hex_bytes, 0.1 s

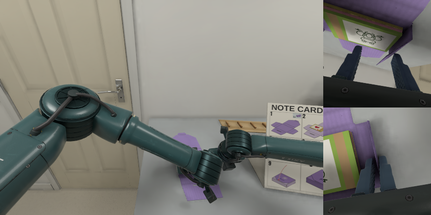R 224 442 371, 3 90 43, 100 -7 7, 9. L 98 401 351, -2 71 71, -99 7 -10, 50. Base. Camera 458, 0 45 90, 100 0 0

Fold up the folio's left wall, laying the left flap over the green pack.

800800800800800800E8D8097E28187EC8058148AD800800800
